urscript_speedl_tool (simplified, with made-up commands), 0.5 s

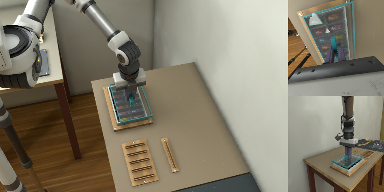R -47 1014 868, 0 100 1, 96 -1 27, 11. Base. Camera 1071, 0 76 65, 100 0 0

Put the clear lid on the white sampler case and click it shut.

speedl(in_tool([0.007, -0.018, 0.007, -0.01, 0.00, 0.02]), a=5)
rq_move(255)
set_base([0.000, 0.000, 0.000])
